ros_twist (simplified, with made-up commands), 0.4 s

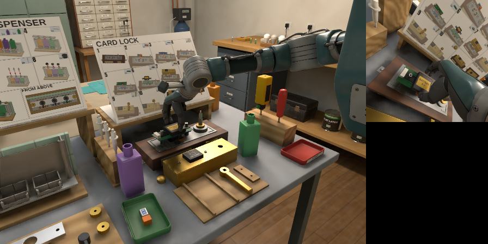R 604 116 907, -1 0 -100, 100 8 -1, 57, tips 15 14 125, 23 86 126, 6 85 125, -10 41 65, -21 39 59. Camera -84 472 1288, 78 -44 -44, -50 -87 -1

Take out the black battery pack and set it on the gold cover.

twist: {linear: {x: 0.002, y: 0.000, z: -0.022}, angular: {x: 0.00, y: 0.00, z: 0.00}}
gripper: {position: 0.071}
thumb: {thumb_x: 0.000, thumb_y: 0.004, thumb_z: 0.001}
index: {index_x: 0.000, index_y: -0.004, index_z: 0.000}
middle: {middle_x: 0.000, middle_y: -0.004, middle_z: 0.000}
ring: {ring_x: 0.000, ring_y: 0.000, ring_z: 0.000}
little: {little_x: 0.000, little_y: 0.000, little_z: 0.000}
